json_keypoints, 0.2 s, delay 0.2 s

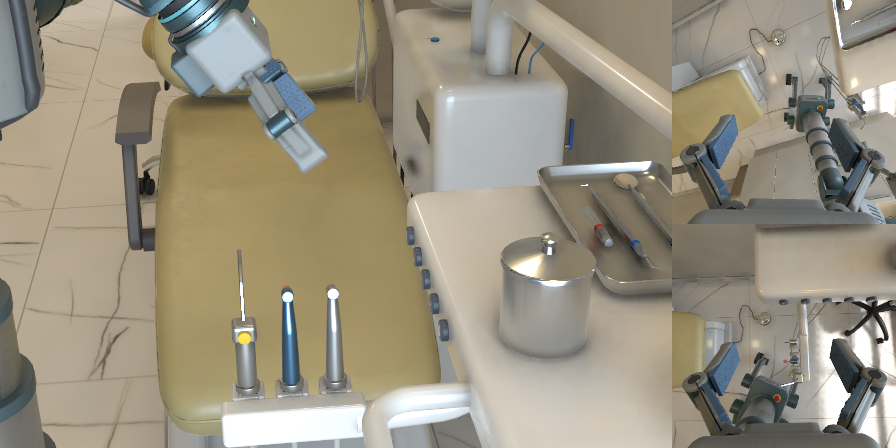R 403 7 1076, 53 24 -81, 41 -91 0, 96. L 521 255 1205, 0 0 -100, 0 -100 0, 96. Camera 704 -818 1433, -29 85 -45, 95 31 -2
{"right": {"points": [338.6, -22.1, 1173.5, 379.0, 59.5, 1076.3, 426.6, -45.9, 1076.4]}, "left": {"points": [521.6, 255.4, 1325.3, 521.4, 197.1, 1205.4, 521.2, 313.1, 1205.2]}}

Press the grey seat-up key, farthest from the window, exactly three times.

{"right": {"points": [337.0, -22.9, 1182.5, 377.1, 58.4, 1084.9, 424.6, -47.0, 1085.0]}, "left": {"points": [521.9, 255.2, 1325.2, 521.8, 197.1, 1205.2, 521.7, 313.1, 1205.1]}}
